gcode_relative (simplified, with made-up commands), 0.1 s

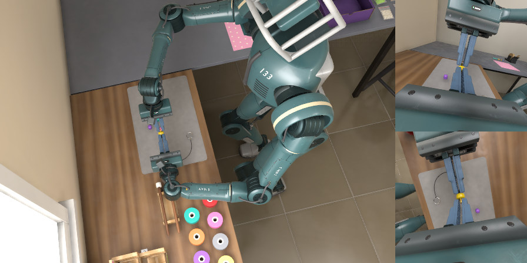R 484 16 117, 1 27 -96, 100 -1 0, 6. L 486 54 102, -2 -100 -3, -100 2 0, 3. Base. Camera 442 662 1444, -6 -41 -91, -97 24 -4

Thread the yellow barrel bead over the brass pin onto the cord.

T1 G91 G1 X0.0 Y0.0 Z0.0 A0.0 B0.0 C0.0 S0.0
T2 G91 G1 X0.0 Y0.0 Z0.0 A0.0 B0.0 C0.0 S0.0
